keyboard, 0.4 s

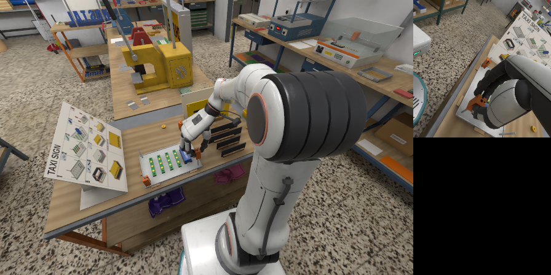R -43 574 428, -1 100 -3, -91 -2 -42, 19, tips 22 45 176, 34 86 178, 9 85 177, -15 61 80, -31 59 72. Base. Head -17 48. Camera 712, 0 75 66, 100 0 0

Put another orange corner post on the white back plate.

> f7 s1 x15
